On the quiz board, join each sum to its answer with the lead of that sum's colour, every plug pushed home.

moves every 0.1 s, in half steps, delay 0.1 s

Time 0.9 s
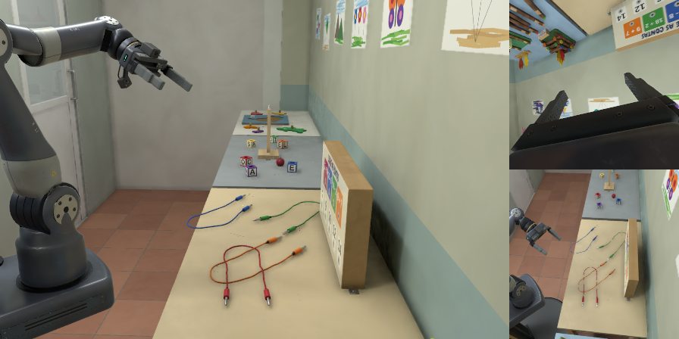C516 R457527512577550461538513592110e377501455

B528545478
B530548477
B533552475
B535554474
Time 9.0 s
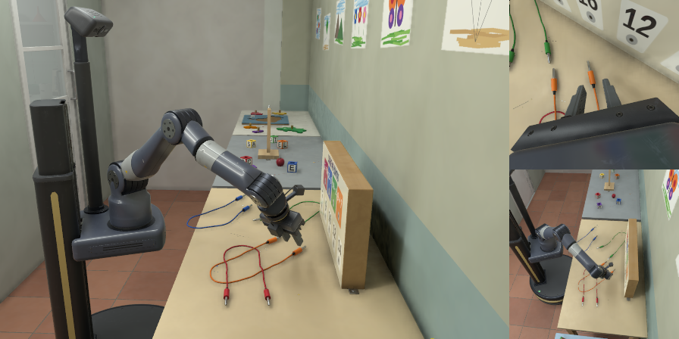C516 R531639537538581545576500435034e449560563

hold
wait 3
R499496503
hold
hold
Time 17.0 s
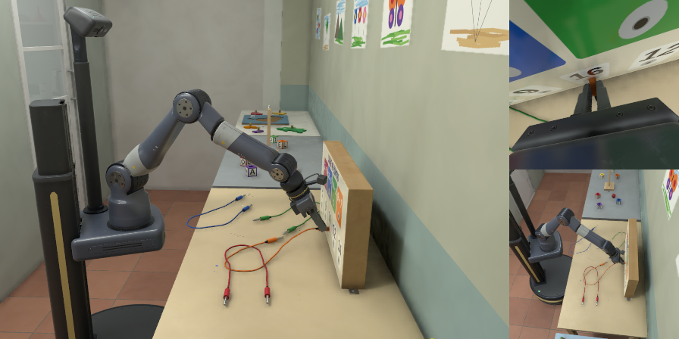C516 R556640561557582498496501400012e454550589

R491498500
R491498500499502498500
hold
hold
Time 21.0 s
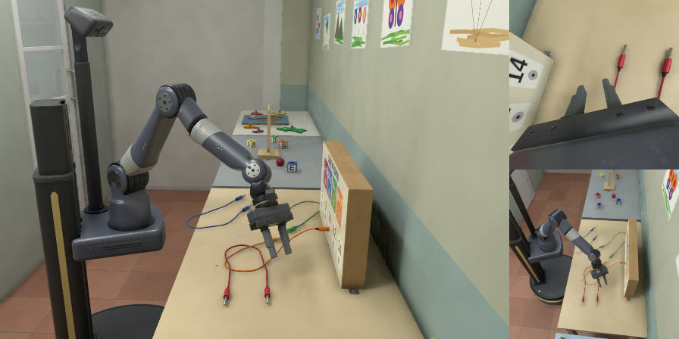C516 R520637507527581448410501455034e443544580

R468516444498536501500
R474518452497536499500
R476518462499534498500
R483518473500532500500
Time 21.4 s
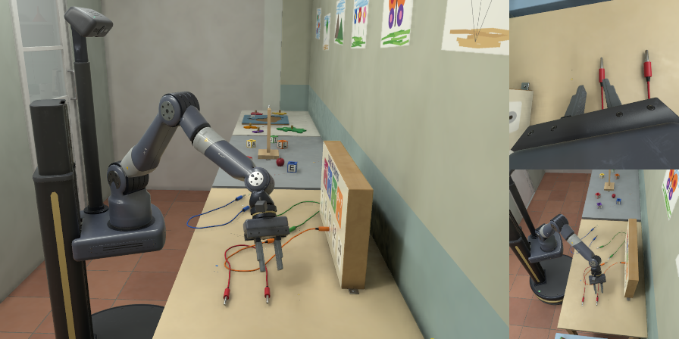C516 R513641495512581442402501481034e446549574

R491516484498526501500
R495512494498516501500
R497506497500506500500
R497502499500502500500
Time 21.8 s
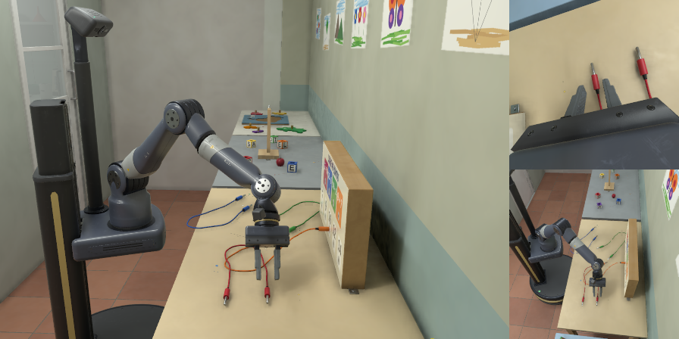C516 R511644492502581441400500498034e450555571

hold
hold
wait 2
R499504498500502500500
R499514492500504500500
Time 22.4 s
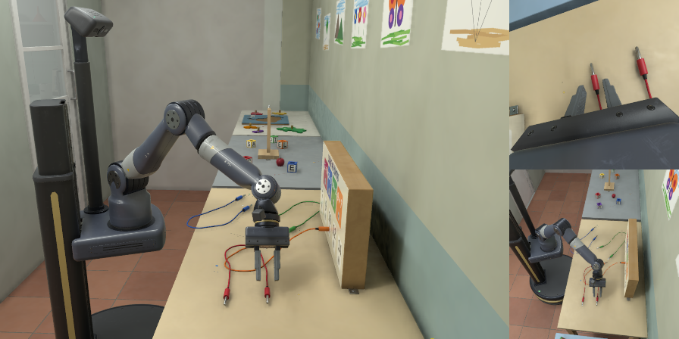C516 R511645492501581441400500498034e450555571

R499524487500506500500
R499528487
R498524490500502500500
R499510494
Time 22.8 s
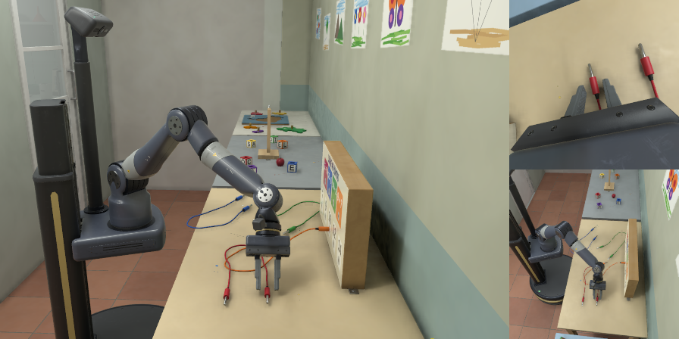C516 R511651489499581441400500502034e452559569

R499504498
hold
hold
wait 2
R498498501500500500466
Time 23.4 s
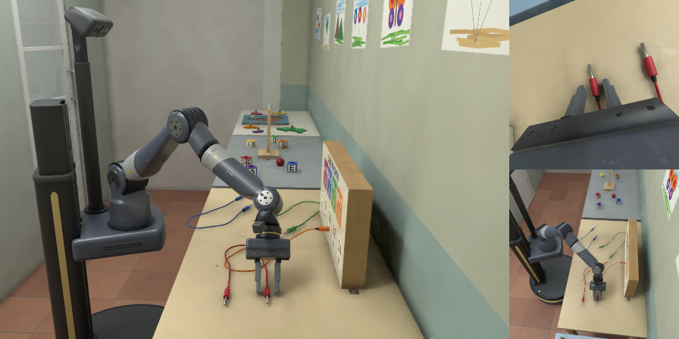C516 R511652489499581441400500502034e453560568

hold
hold
hold
hold
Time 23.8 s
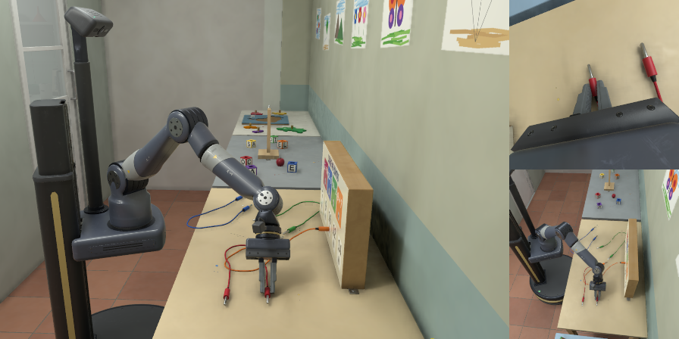C516 R511652489499581441400500502013e453560568

hold
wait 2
R501488502500496500500
R502474504500490500500
R503460507500482500500
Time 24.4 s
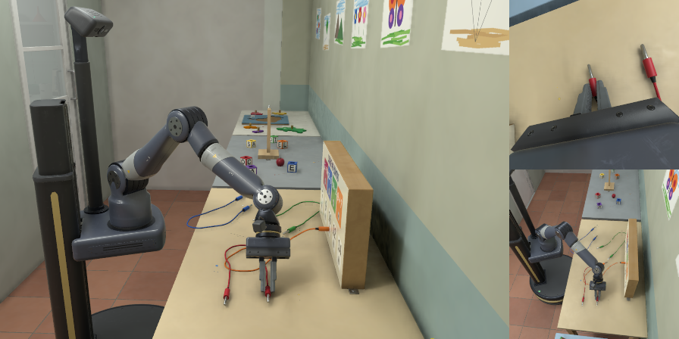C516 R511650489500581441400500500013e453560568

R505450511500474500500
R511446519500466500500
R514448527502464499500
R518452534502464499500
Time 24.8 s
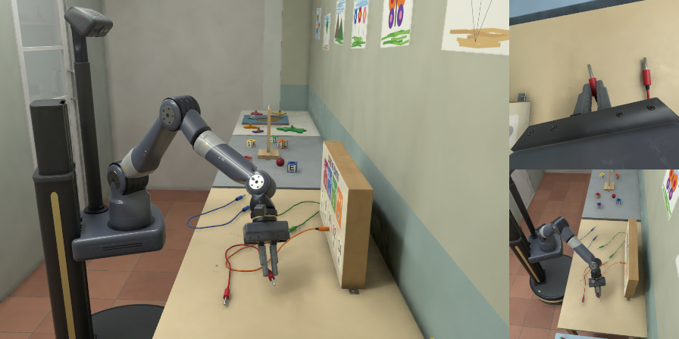C516 R513639492513581442402500478013e447552571

R520456539500464500500
R522464545500464500500
R525470550500464500500
R527476554500462500500
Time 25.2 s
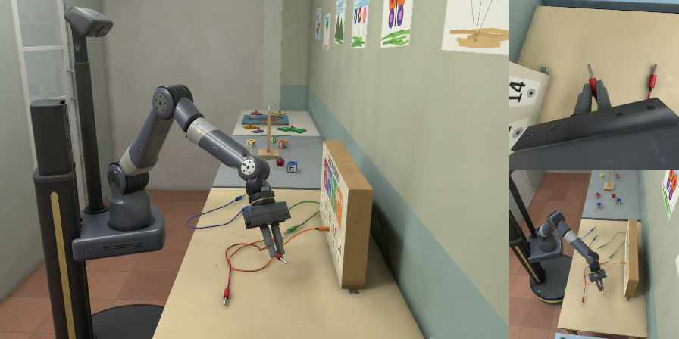C516 R518631501529581448412500452013e441544576

R528482557500462500500
R528488557500464500500
R529494559502464499500
R529500559502462499500
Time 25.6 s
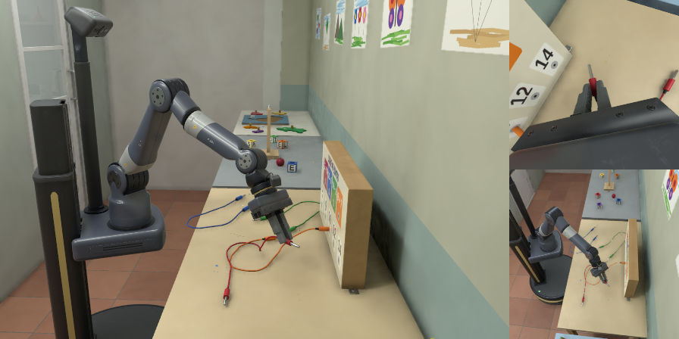C516 R525627513542580458429500430013e438540581

R531504558500462500500
R531510554500462500500
R530516552500462500500
R530520548500462500500
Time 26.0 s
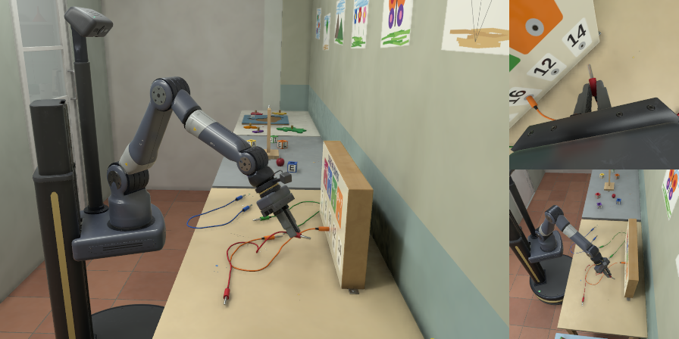C516 R532629525552580471451500413013e438539583

R531522543500462500500
R532526536502464499500
R531530530502464499500
R529528520499466498500
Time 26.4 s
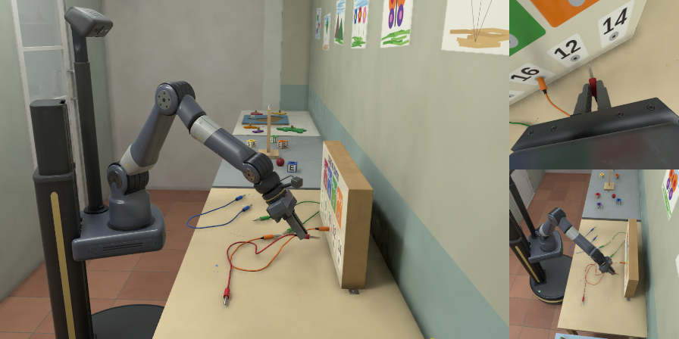C516 R539635534558581487477501403013e442543581

R523524512499472498500
R516518506500482500500
R508510503500492500500
R503504503
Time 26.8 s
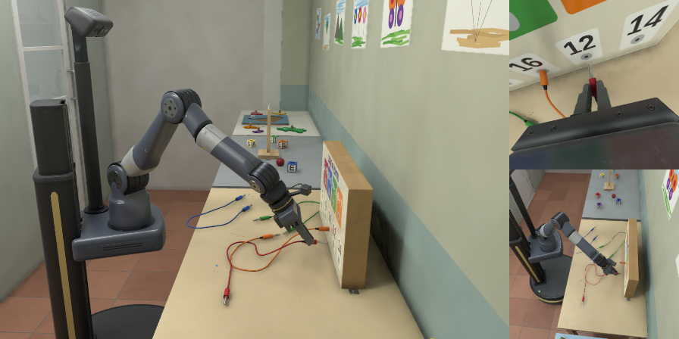C516 R544640536560580497495501400013e447548578

hold
hold
hold
hold
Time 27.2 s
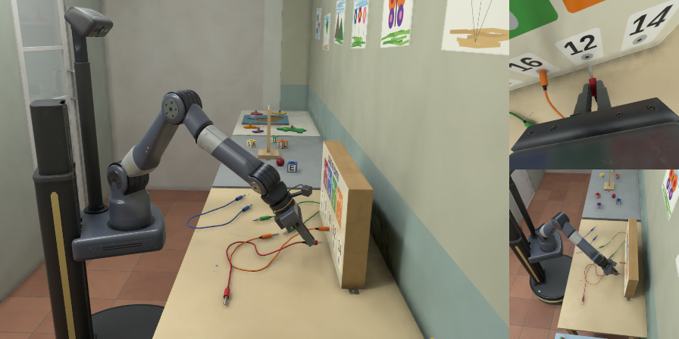C516 R544640536560580498495501400013e448549578

hold
R509498500500498500500
R517498499
R520500500
R515498500
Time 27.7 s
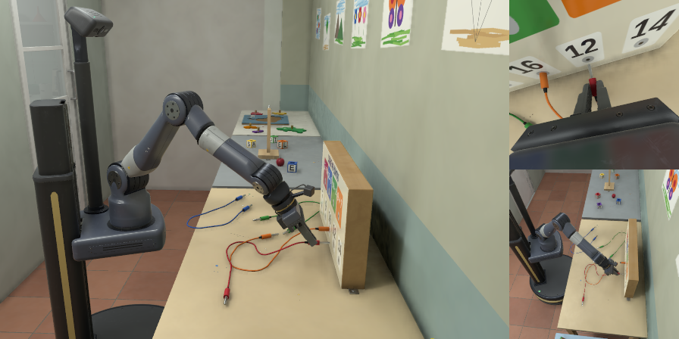C516 R546640536559580498496501400013e449550577

R513498501
R511498500
R507498501
hold
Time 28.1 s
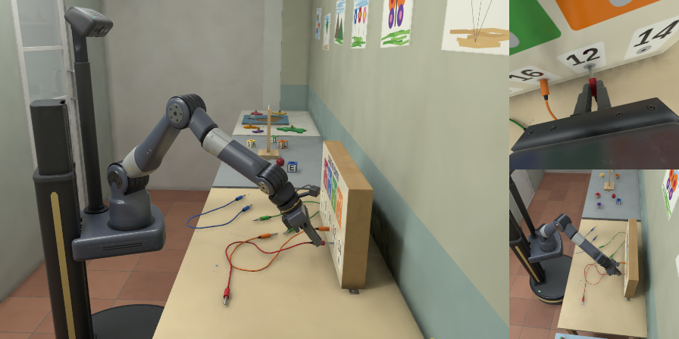C516 R550640536560580498496501400013e451552577

hold
hold
hold
R511498500
R522498499
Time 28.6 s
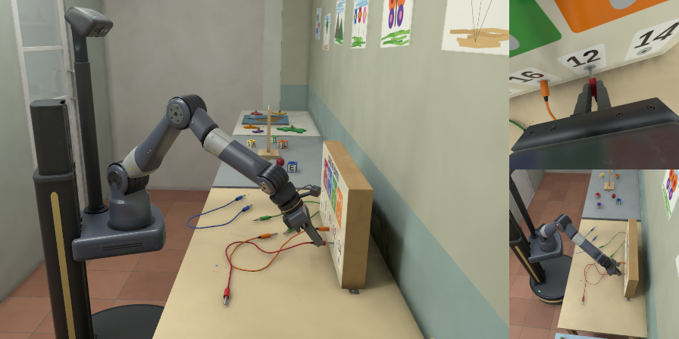C516 R550640536560580498496501400013e451552577

R526498499
R528498498
R529498500
R529498500
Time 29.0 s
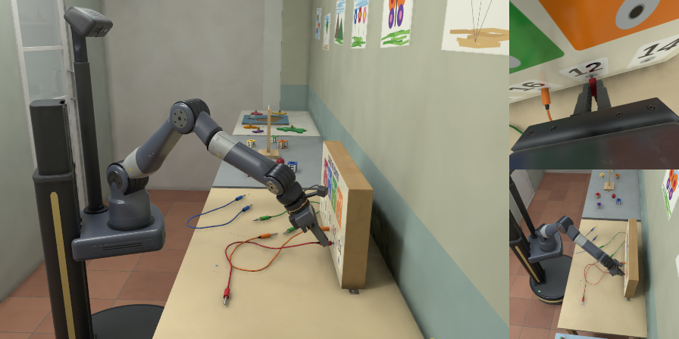C516 R555640536559581499496501400013e454555576

R528498498
R528498498
R528498498
hold
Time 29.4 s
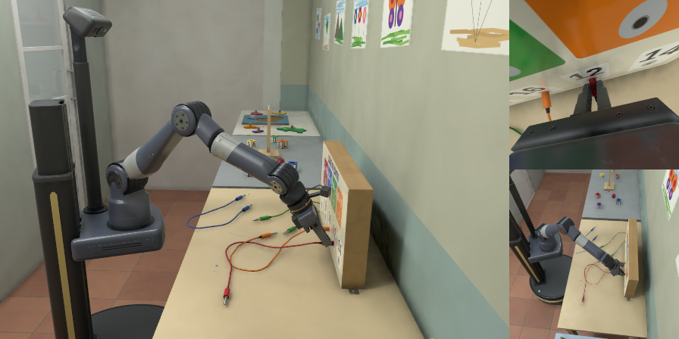C516 R556640536558582499496501400013e455557576

R517498499
R508498499
R500498500498500495500
R494498501
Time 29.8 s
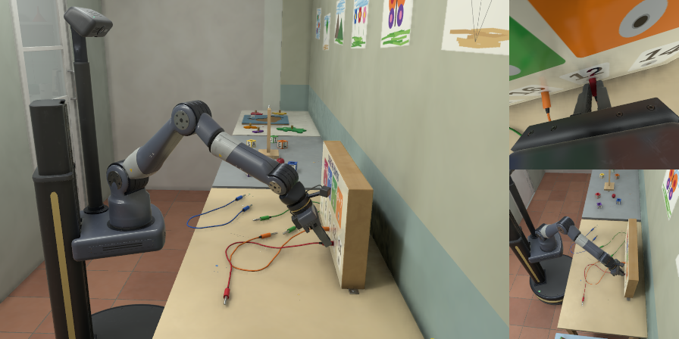C516 R556641536559581498496501400013e455556576

hold
hold
hold
hold
hold
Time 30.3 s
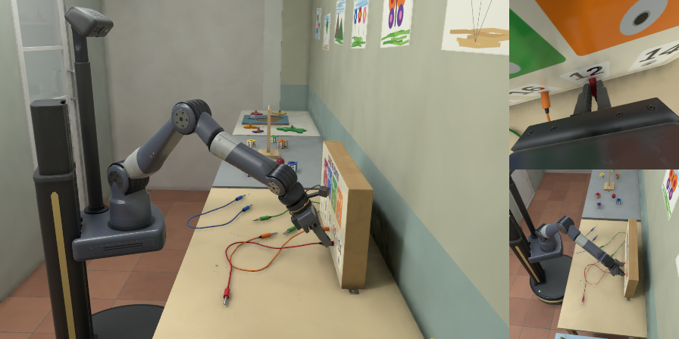C516 R556641536559580498496500400013e454555576

R498498501
hold
hold
hold
R496498500500500500522
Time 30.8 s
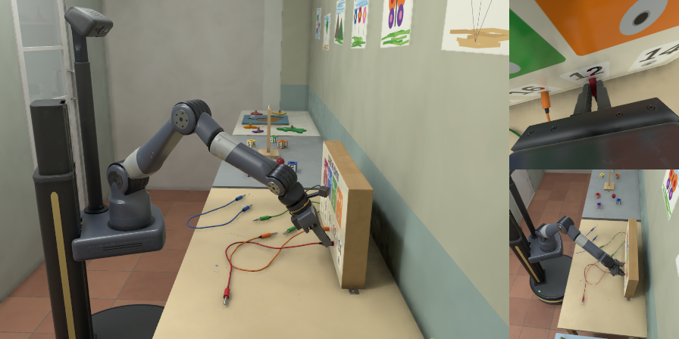C516 R556641536560580498496500400013e454556576

hold
hold
hold
hold
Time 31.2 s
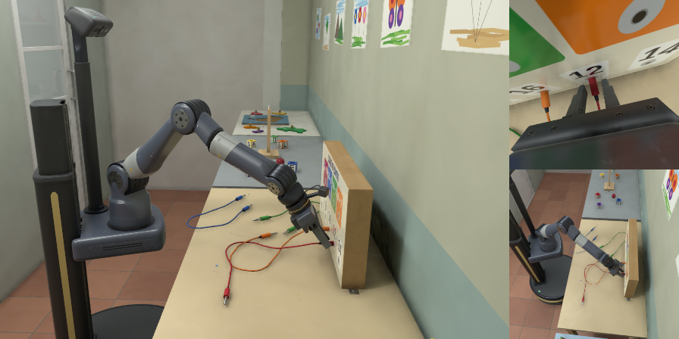C516 R555641536559580498496500400034e454556576

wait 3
R496496502500502500500
R490488502500506500500
R483480501500514500500
R479476503500524500500
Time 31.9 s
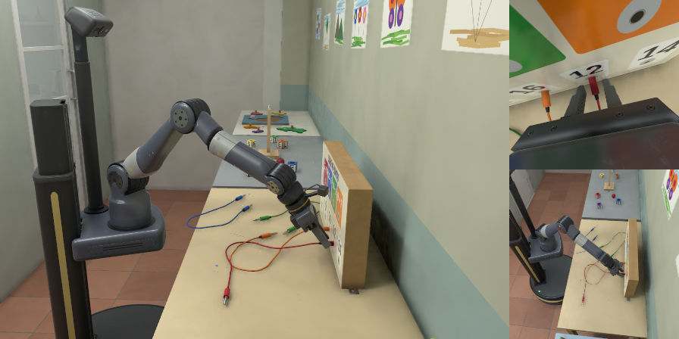C516 R555640536559580497494500400035e454554577

R479472507499530503500
R480472514499534503500
R480474518501538502500
R479478522501540502500
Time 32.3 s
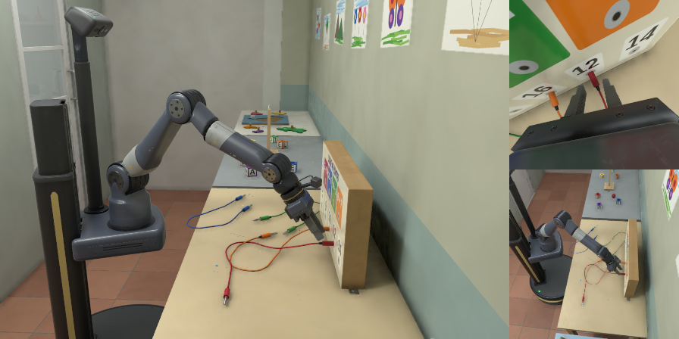C516 R550634538556581484473500404035e450548583

R480482529501540502500
R481486535501538502500
R482488539501538502500
R482492543501540502500
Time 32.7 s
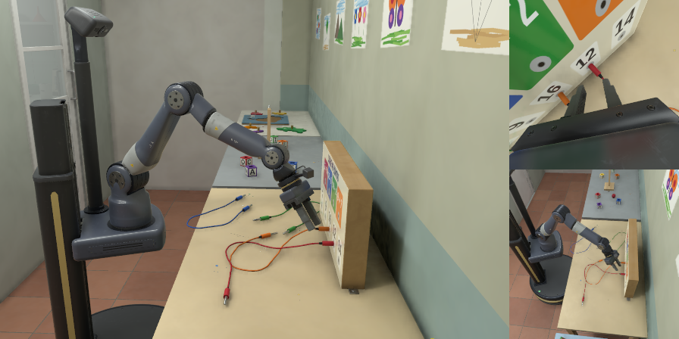C516 R546630544549582469447500415035e447543590

R483494545501540502500
R482496548503538501500
R483500549503538501500
R484504551503540501500
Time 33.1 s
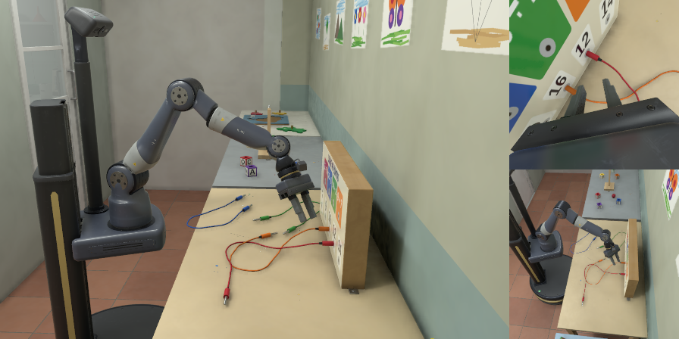C516 R543629554537583458425500434035e448541598

R486508550503538501500
R484510551503538501500
R486510550503538501500
R487514550503538501500
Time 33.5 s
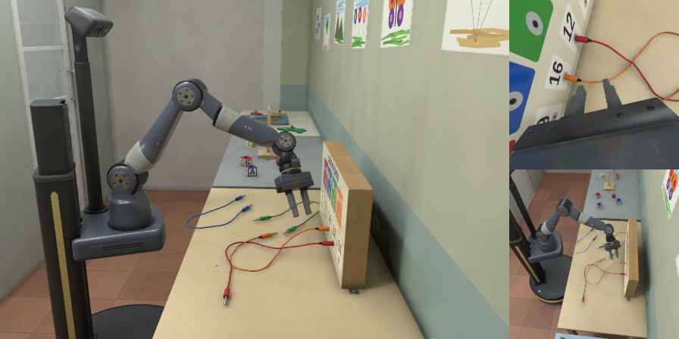C516 R540631565522584451409500459035e451543605

R486518546503538501500
R487520543503538501500
R488520541502538499500
R488522536502538499500
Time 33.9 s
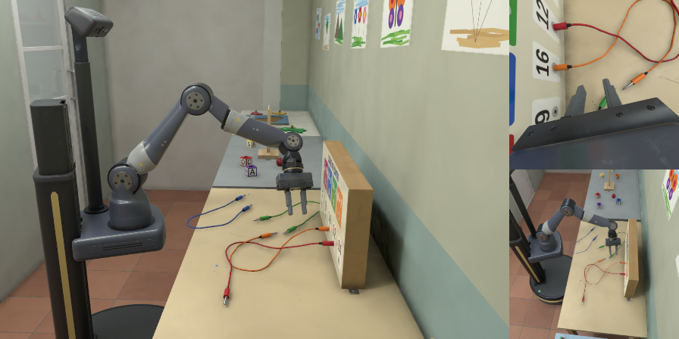C516 R537635576507585448401500487035e456547610

R489524529504536498500
R491526524504538500500
R490524518503536501500
R492522512502532499500
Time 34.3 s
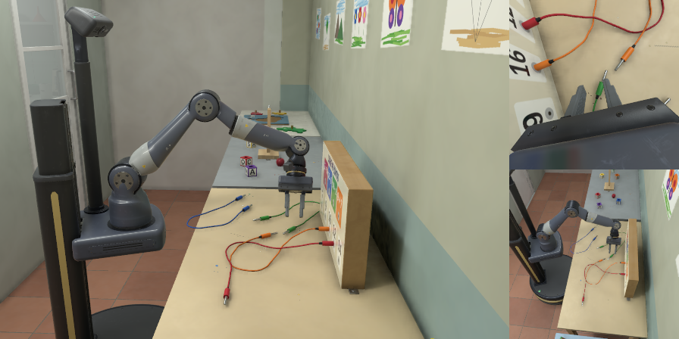C516 R535640583492586450401500516035e462553612

R494518507502524499500
R496510502502514499500
R497506499502508499500
hold
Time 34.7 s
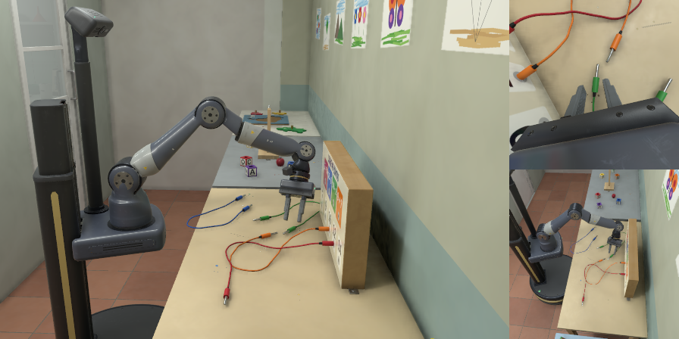C516 R534645585483587453406500534035e466558612

hold
hold
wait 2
R497506499
R497514497
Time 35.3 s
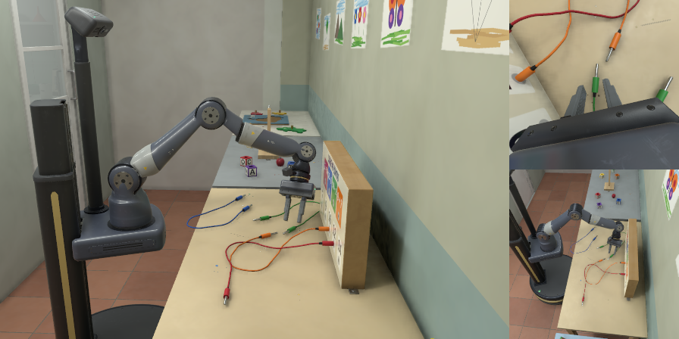C516 R534645585482587454407500536035e466559612

R496524495
R498528495
R498524496
R497514499
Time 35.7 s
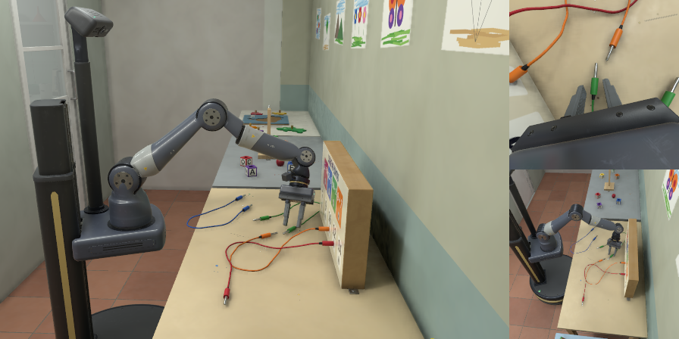C516 R534650584482587454407500536035e467560612

hold
hold
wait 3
R500498500498500501466
hold
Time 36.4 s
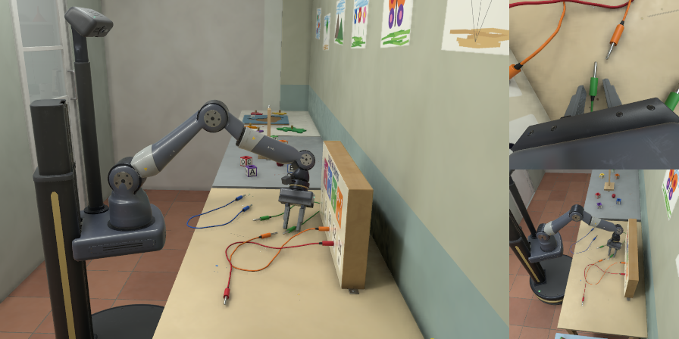C516 R533652584482587454407500536035e468561612

hold
R497498499
hold
hold
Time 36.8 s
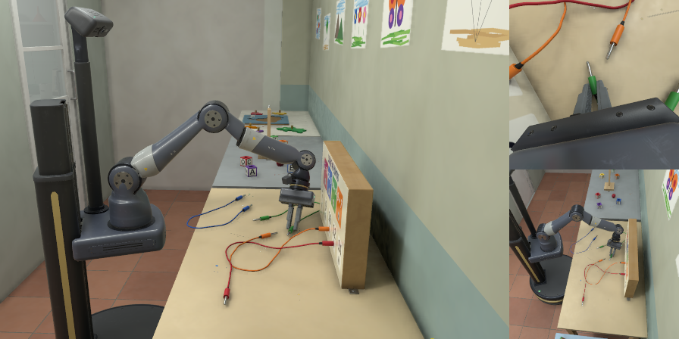C516 R534652584482586453407500536013e468561612

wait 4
R499500498
hold
hold
R499490498502494499500
R499478498502488499500
R499462498500480500500
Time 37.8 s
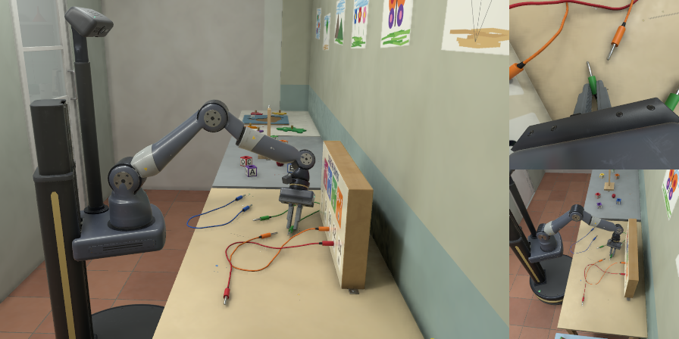C516 R534650584484587453405500533013e468561612

R500456500500472500500
R502452499499466498500
R501452497499464498500
R502456499500462500500
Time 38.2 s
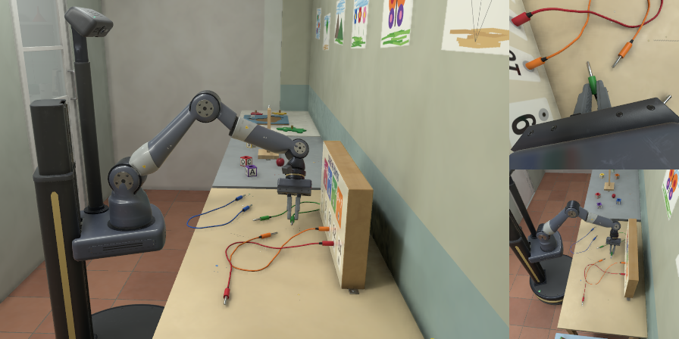C516 R534641584495587450401501511013e462553612

R502460499498462501500
R502466499498464501500
R502468499500464500500
R502472499500462500500
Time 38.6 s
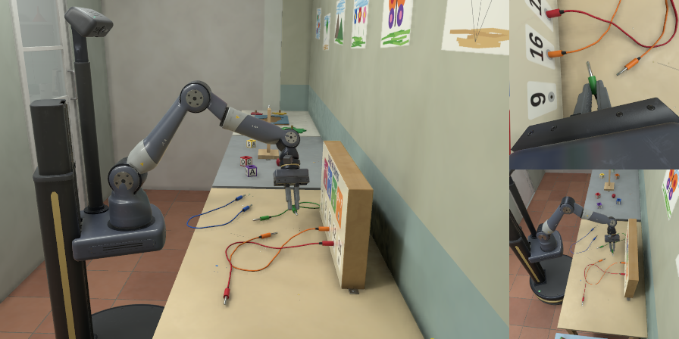C516 R535633584509586450402500482013e454545613

R500478500500462500500
R501482502500462500500
R501486502500462500500
R501490502500462500500
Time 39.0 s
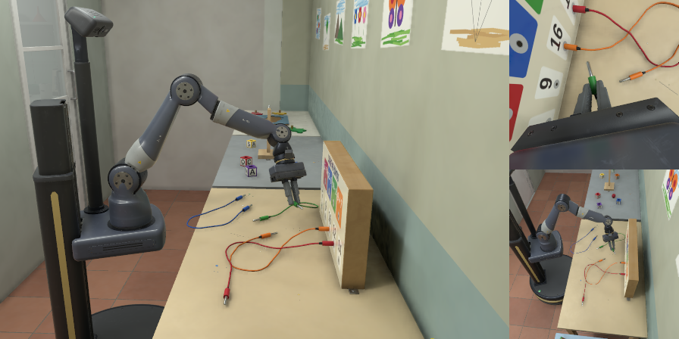C516 R536628584523586455411500454013e447539612

R503494501502464499500
R503498503502464499500
R503502503500462500500
R503506503500462500500
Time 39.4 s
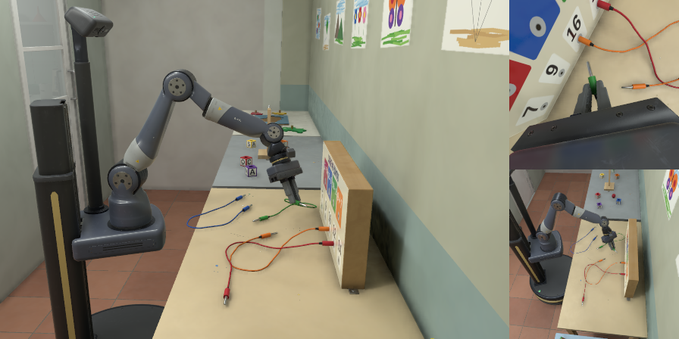C516 R537628584535586463427500431013e441536610

R505510502500462500500
R506514504500462500500
R509516505500462500500
R511518504500462500500
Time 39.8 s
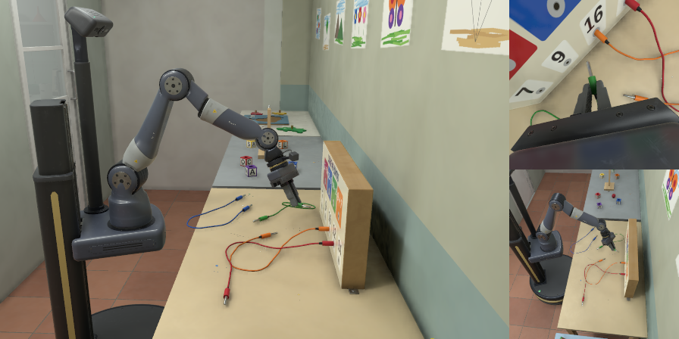C516 R538630585544586475450500413013e439535608

R511522504500462500500
R515524504500462500500
R518526505500462500500
R518526505500466500500
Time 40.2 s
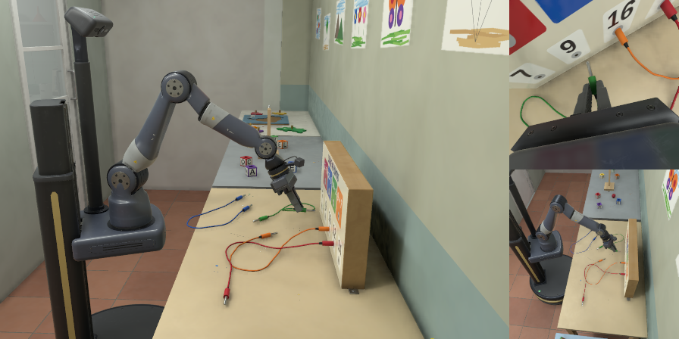C516 R541635586549586488477500403013e442536605

R517522503500470500500
R514516502500480500500
R509510500500490500500
R503504501500496500500
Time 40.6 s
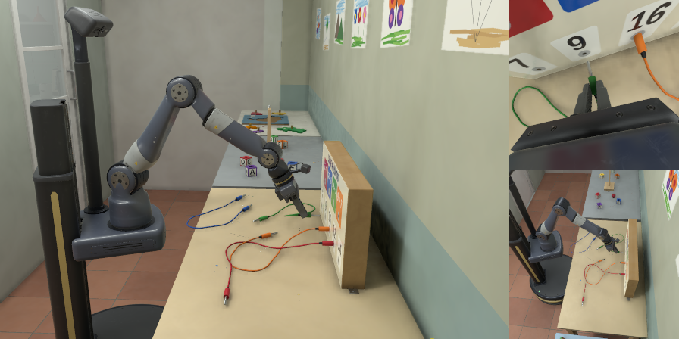C516 R545640586551586497495500400013e446540602

hold
hold
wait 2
R509498500
R518498501502498499500
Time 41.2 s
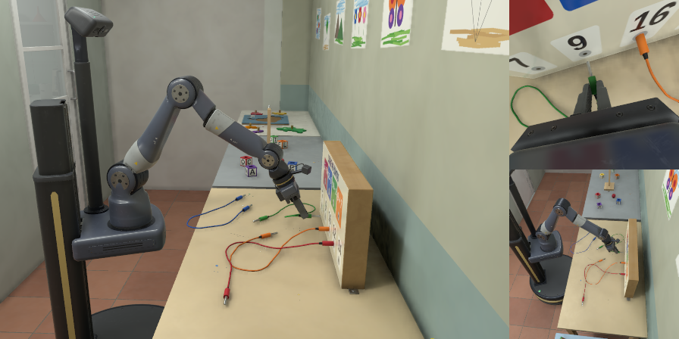C516 R545640586551586498496500400013e447540602

R517500499
R514500498
R513498501
R513498501
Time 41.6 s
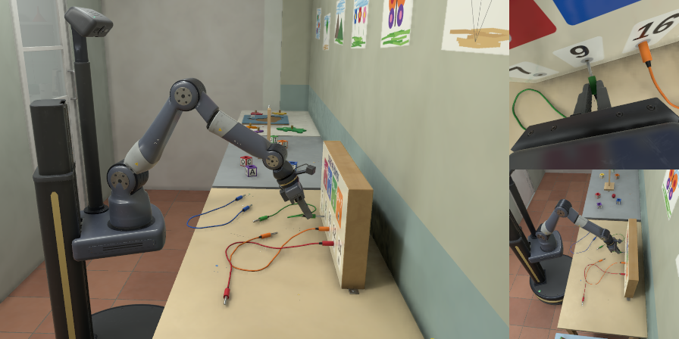C516 R549640586551586499497501400013e449542601

hold
hold
hold
hold
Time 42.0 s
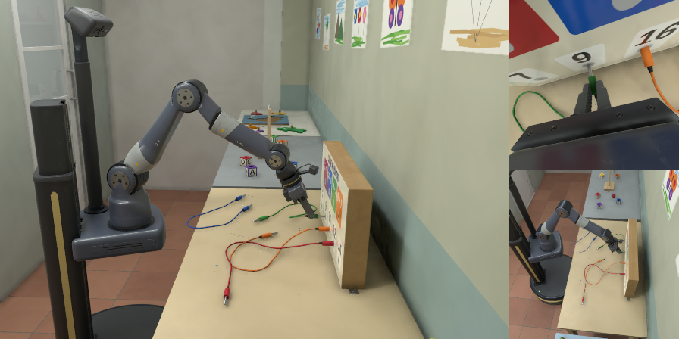C516 R551640586551586499497501400013e450543601

hold
R511498500
R523498498
R526498499
R526498499
